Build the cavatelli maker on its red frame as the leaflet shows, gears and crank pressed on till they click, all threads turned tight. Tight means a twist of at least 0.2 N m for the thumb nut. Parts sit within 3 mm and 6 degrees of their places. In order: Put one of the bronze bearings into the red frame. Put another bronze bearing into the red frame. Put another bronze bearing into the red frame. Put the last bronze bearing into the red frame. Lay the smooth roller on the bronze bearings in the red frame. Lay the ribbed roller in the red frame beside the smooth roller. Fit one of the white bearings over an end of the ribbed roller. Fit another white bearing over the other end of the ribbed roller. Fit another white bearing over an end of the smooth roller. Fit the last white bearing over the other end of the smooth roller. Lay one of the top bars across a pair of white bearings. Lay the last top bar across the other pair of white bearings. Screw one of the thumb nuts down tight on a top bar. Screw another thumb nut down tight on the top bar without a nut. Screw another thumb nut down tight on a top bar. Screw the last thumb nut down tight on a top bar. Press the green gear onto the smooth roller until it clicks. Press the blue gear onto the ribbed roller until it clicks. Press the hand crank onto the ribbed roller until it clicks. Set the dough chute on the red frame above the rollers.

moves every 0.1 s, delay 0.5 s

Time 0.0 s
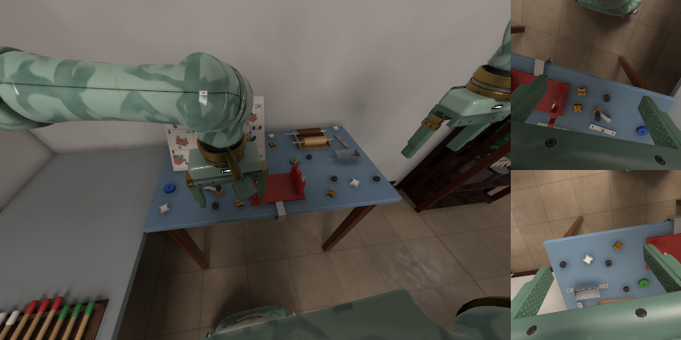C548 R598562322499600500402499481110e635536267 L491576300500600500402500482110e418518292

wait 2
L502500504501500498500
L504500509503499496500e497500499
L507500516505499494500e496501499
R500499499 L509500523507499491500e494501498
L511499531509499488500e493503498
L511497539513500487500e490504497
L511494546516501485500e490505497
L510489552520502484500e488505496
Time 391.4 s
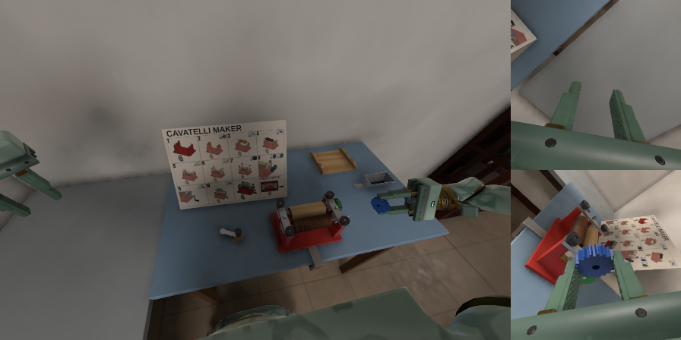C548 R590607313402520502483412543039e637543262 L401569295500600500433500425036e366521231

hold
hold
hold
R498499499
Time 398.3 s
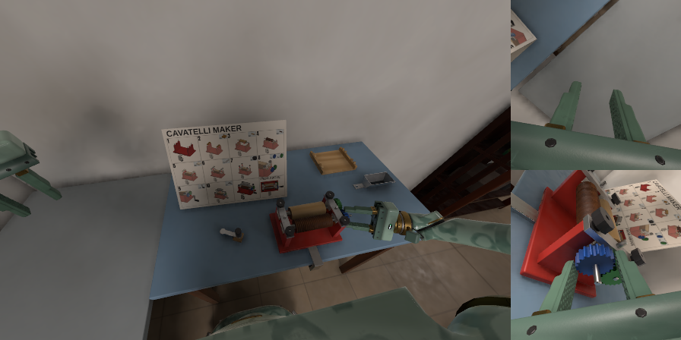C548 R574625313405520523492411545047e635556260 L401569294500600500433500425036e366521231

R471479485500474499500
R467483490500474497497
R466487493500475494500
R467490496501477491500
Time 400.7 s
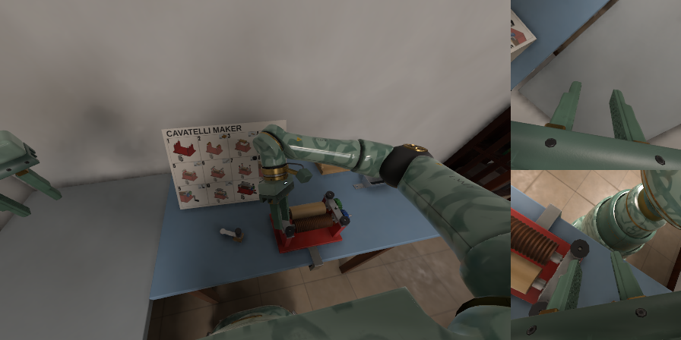C548 R518609302520581444447461425036e581564313 L401569294500600500433500425036e366521231

R443522509514498502500
R446526506508500502500
R453529503
R466528501
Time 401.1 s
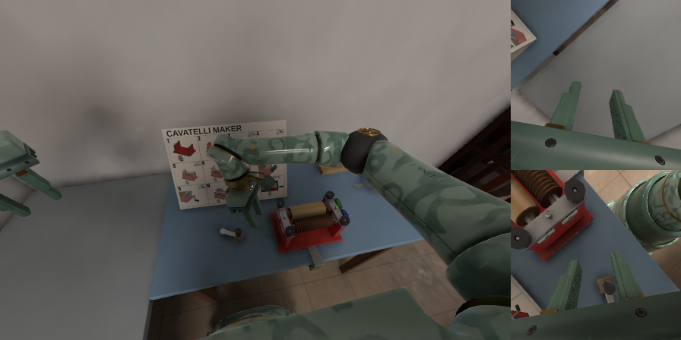C548 R501614307534590474470484406036e558558318 L401569295500600500433500425036e366521231

R482526499
R494520499
hold
hold
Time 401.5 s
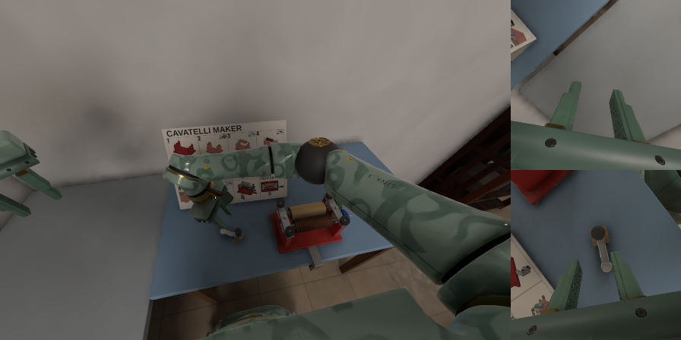C548 R478624310534594491473500404036e534559312 L401569294500600500433500425036e366521231

R500500499
hold
R500500500
R501502500
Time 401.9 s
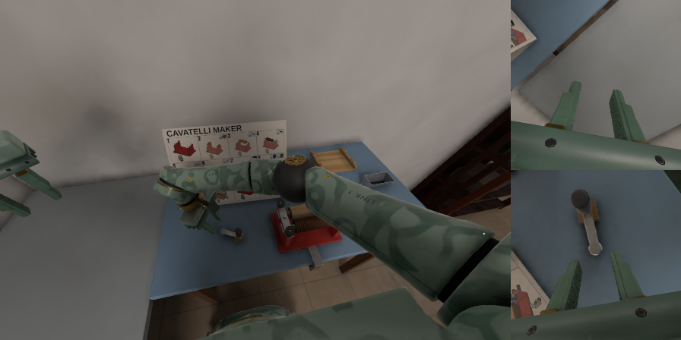C548 R471633310533594491473500404036e523564305 L401569294500600500433500425036e366521231

R507512497500499500500
R513523495500497500500
R513524496
R508517497
R504509499
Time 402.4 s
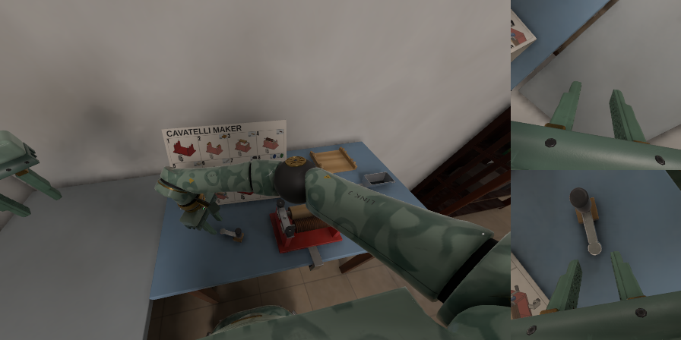C548 R470633310532594491473500404036e523565305 L401569294500600500433500425036e366521231

R502504500501500500464
hold
R500500499500500500500
hold
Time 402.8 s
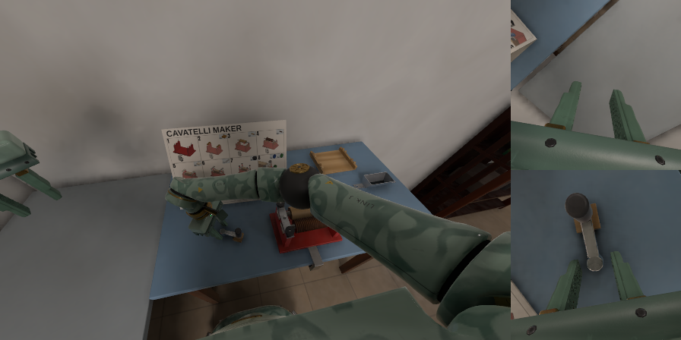C548 R475642309533594491475500403036e526569304 L401569294500600500433500425036e366521231

hold
hold
R500497501
R501485504
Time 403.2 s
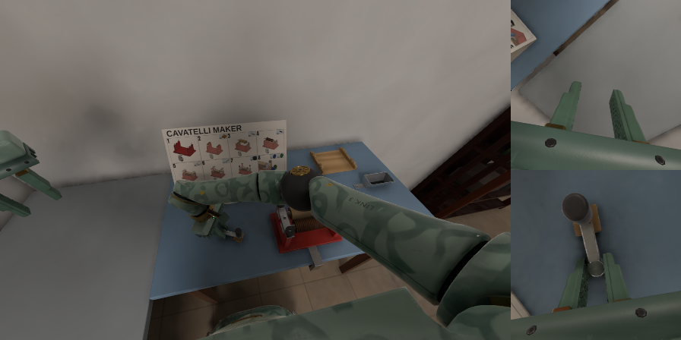C548 R475643309533594492475500403019e527571304 L401569294500600500433500425036e366521231

R502472511500500501500
R509467527501499504500
R518469541502498508500
R528470545503496513500
R535471542503495516500
R541473535503495518500
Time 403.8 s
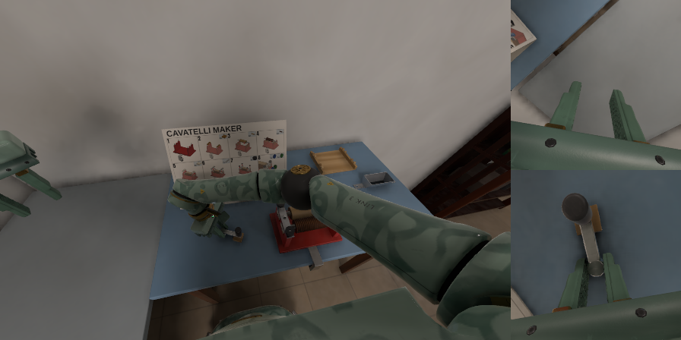C548 R475641309533594492475500403019e527570305 L401569294500600500433500425036e366521231

R544473530504495519500
R548474525504495519500
R551475522503495519500
R553477518502495519500
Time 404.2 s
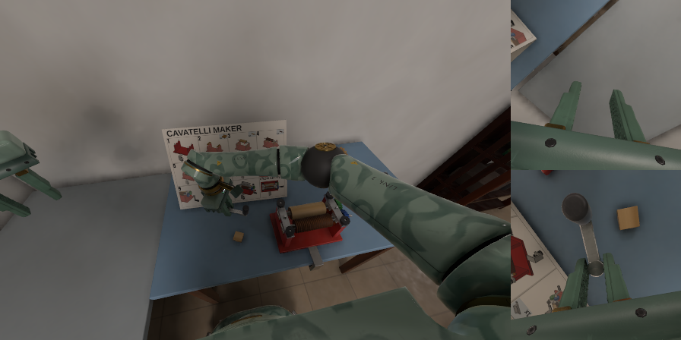C548 R482628324521598496478500402019e542562314 L401569294500600500433500425036e366521231

R554478514502495519500
R555480510502495518500
R557482506501495519500
R559485502500495519500
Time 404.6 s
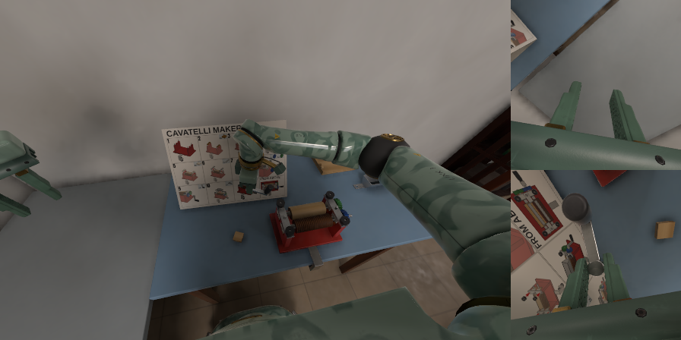C548 R500617338494600501486501401019e574560316 L401569294500600500433500425036e366521231

R559488499500495519500
R559492495500495519500
R559496492500495519500
R558500487500494519500
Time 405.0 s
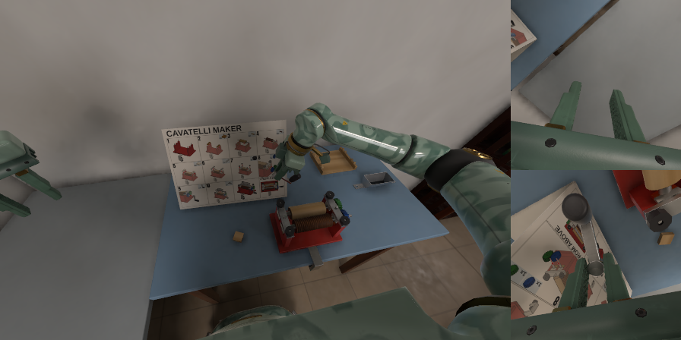C548 R523608344466594503494501400019e604560304 L401569294500600500433500425036e366521231

R557506482499494519500
R553513477499494519500
R549519473499494519500
R542526470498494518500
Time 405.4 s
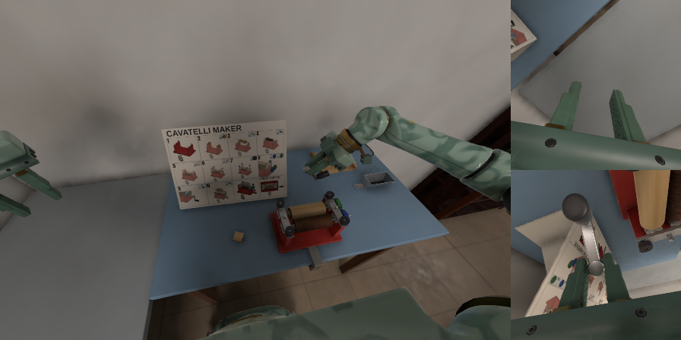C548 R548603343441580499501500400019e624557285 L401569294500600500433500425036e366521231

R535532467498494517500
R523536466498495513500
R513536468498497509500
R499528476499498505500
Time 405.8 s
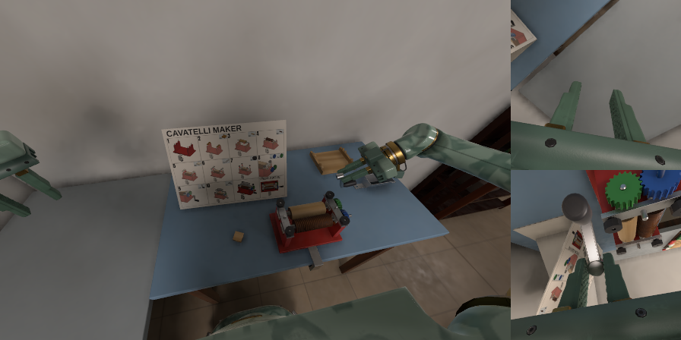C548 R572606336420560493509500400019e632552272 L401569295500600500433500425036e366521231

R490518485
R491508492
hold
hold
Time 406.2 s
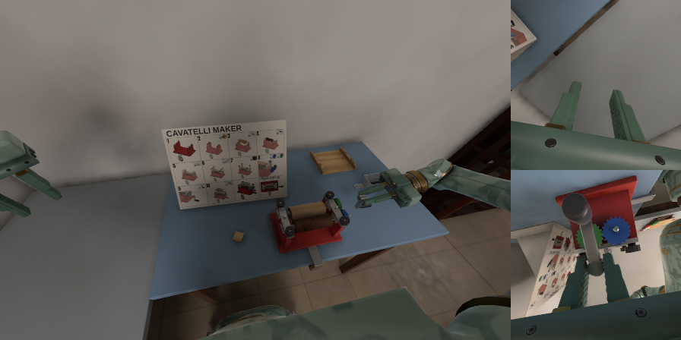C548 R587618323409538486515501401019e632557269 L401569294500600500433500425036e366521231

R500500500
hold
R497500500
R495499499499499501500
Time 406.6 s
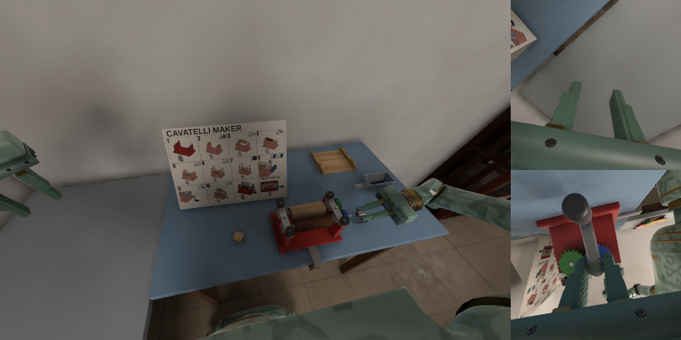C548 R586627315407534485517500401019e631561268 L401569294500600500433500425036e366521231

R494500499
R494500499
R494500499499500500500
R495499499
R494499499
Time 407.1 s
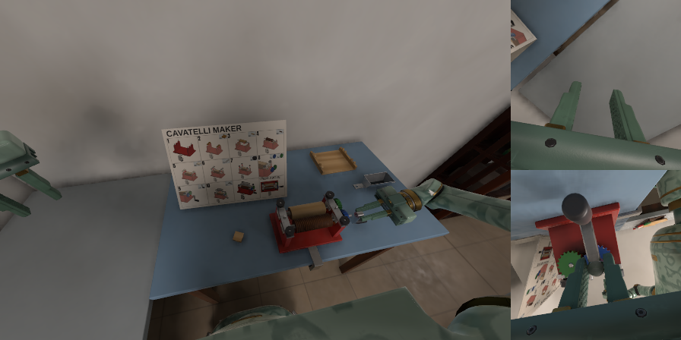C548 R585627315407534484517500401019e631561268 L401569294500600500433500425036e366521231

R494499499
R494500498
R494499498
R494499498
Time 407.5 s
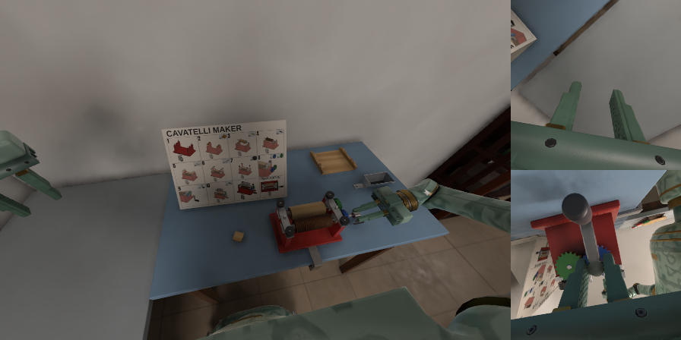C548 R583627315407533483518499402019e630562268 L401569295500600500433500425036e366521231

R495499499
R496499499
hold
hold
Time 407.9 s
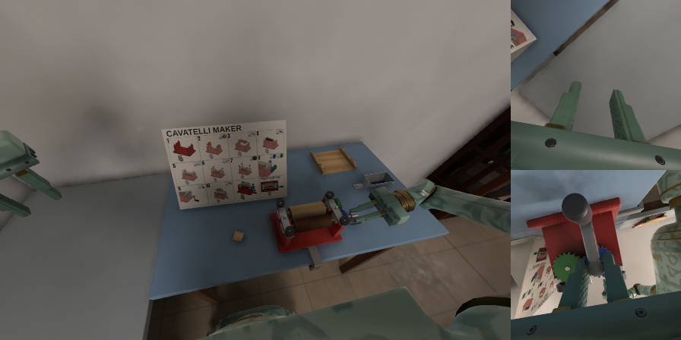C548 R580627315407533483518499402019e631562268 L401569294500600500433500425036e366521231

hold
R499500499
R497500499
R495499499
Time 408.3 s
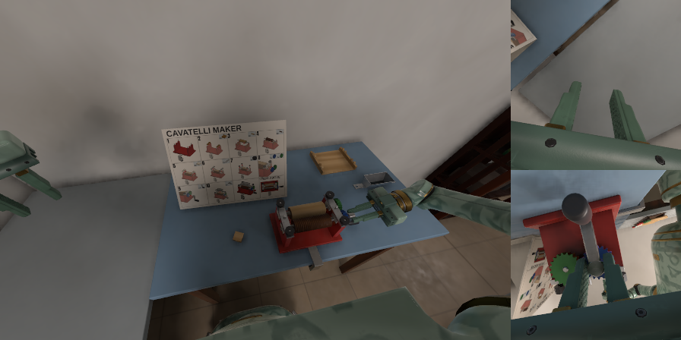C548 R578627314407533483518499402019e631562268 L401569294500600500433500425036e366521231

R494499498
R493499498
R491499498
R489499497
R487499497
R485499496
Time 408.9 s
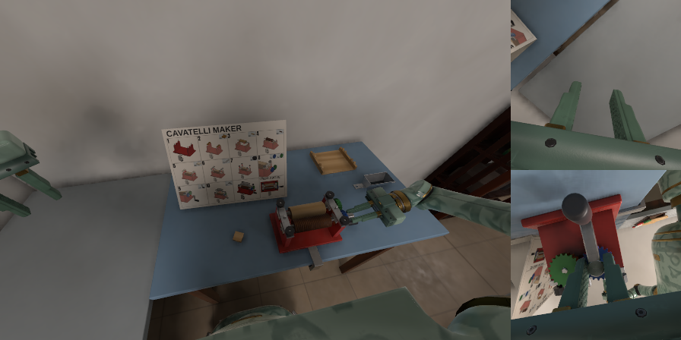C548 R577627314407533483518499402019e631562268 L401569294500600500433500425036e366521231

R484499496
R484499496
R484499496
R483499496
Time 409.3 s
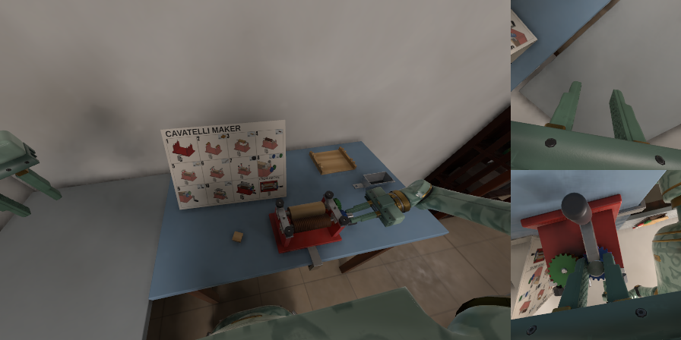C548 R576627314407534483517499402019e630561267 L401569294500600500433500425036e365521231

R483499496
R498499499500500500500
R499499499500500501500
R498499499
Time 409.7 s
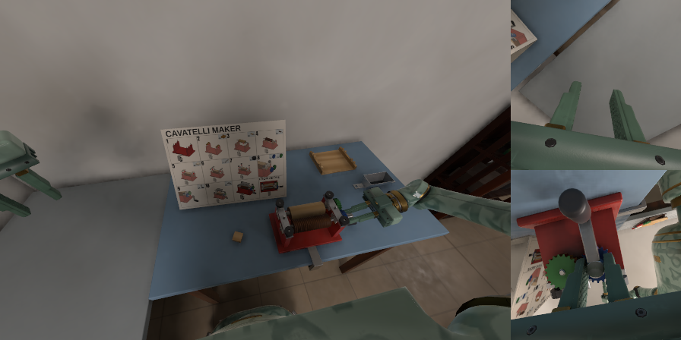C548 R574627313408534482518499402020e630561267 L401569294500600500433500425036e365521231

hold
hold
hold
R500499499
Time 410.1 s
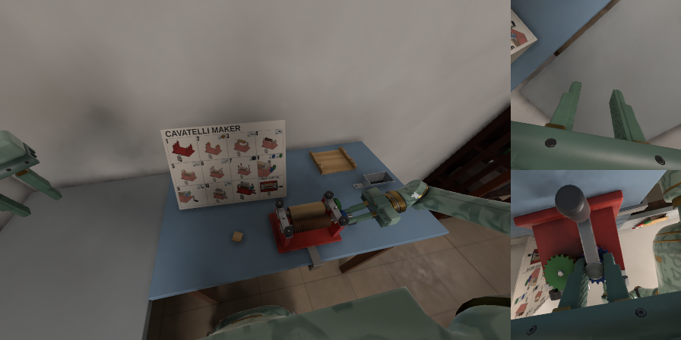C548 R573627313408534482518499402019e630561267 L401569294500600500433500425036e365521231

R503499500
hold
R502499500500500501500
hold
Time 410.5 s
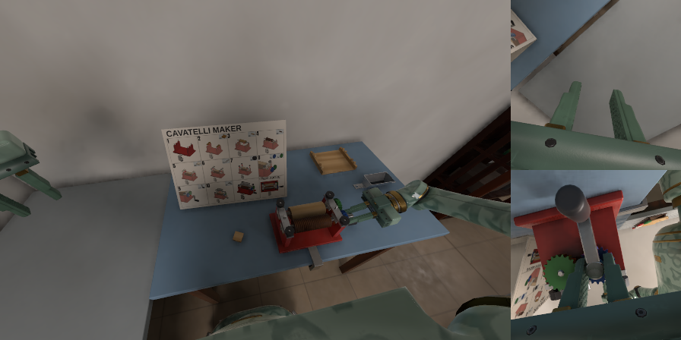C548 R574627313408534483518499402019e631561267 L401569294500600500433500425036e366521231

hold
R500499499500500501510
R500499499500500501508
hold
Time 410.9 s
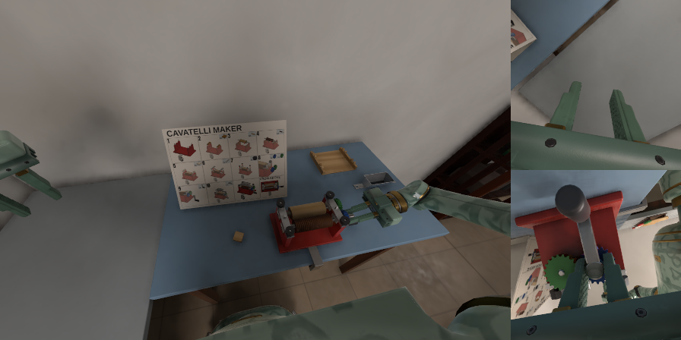C548 R575627314408534483518499402019e631561267 L401569294500600500433500425036e366521231

hold
R503499500
R515495503500498499500
R527491505501494497500
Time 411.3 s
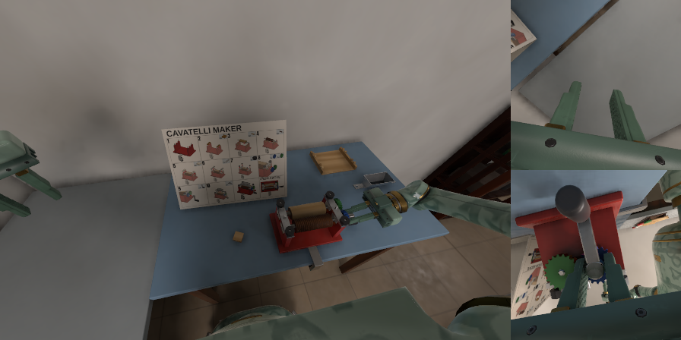C548 R575627314407533483518499402029e631561267 L401569294500600500433500425036e366521231

R528492506502487495500
R522495506502480493503
R516498506503476491500
R513499506504475491504
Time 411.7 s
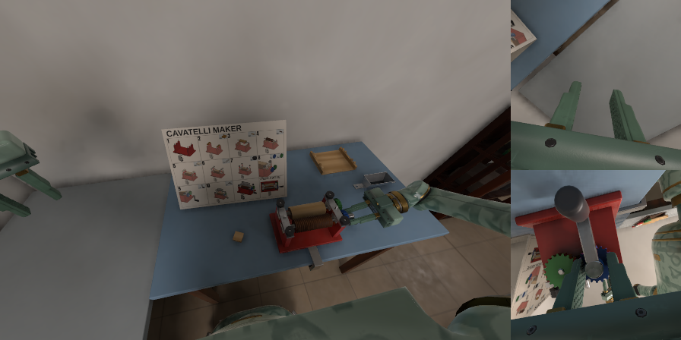C548 R575627313407533483518499402027e631561267 L401569294500600500433500425036e366521231

R513499506505474491500
R514499507506473492505
R514500508507473492500
R514500509508473492505
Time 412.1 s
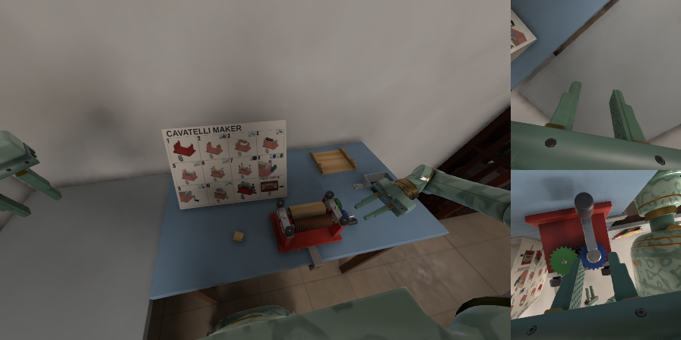C548 R587624316416541465539500408030e629562273 L401569294500600500433500425036e366521231

R514499510509473493500
R515499511509472494505
R515500512510472495500
R515500513511472496505
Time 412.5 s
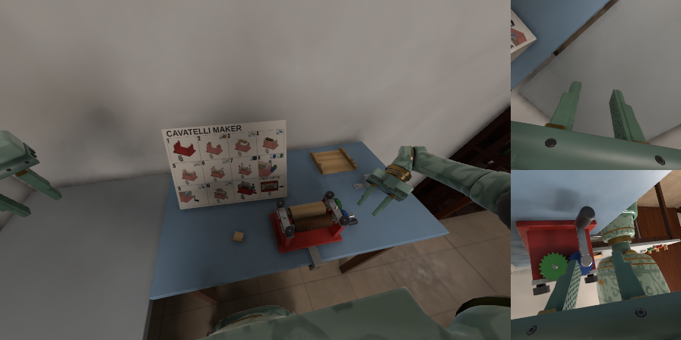C548 R592623320439554441570500428039e622562285 L401569294500600500433500425036e366521231

R515499513511472497500
R515499514511471498506
R514499516511471500500
R514499517512471501505
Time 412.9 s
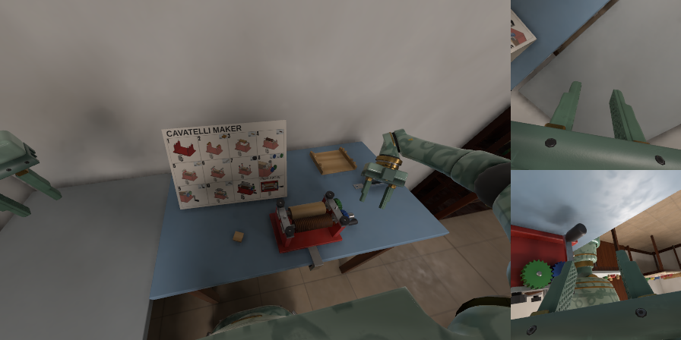C548 R599623324471566431592500461049e616558294 L401569295500600500433500425036e366521231

R514499517512470502500
R514499518512470503506
R513498519512469505500
R512498520511468507500
